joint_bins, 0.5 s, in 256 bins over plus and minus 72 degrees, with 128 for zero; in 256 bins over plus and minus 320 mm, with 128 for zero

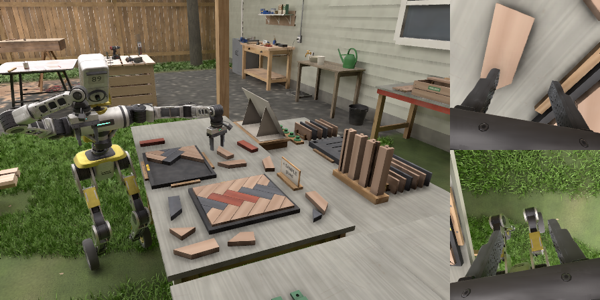R joints 121 35 -84 98 -60 109 -111, 382 -130 237, 0 0 -100, 0 -100 0, 60. L joints 76 74 -60 78 -98 106 10, 424 515 61, -2 2 -100, 14 -99 -2, 65. Torso joints 278. Base. Camera 1750 -355 749, -75 52 -41, 57 82 -1

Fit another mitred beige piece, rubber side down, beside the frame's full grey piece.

128 128 128 128 128 128 128 138 128 124 128 109 125 123 103 152 128 128 128 128
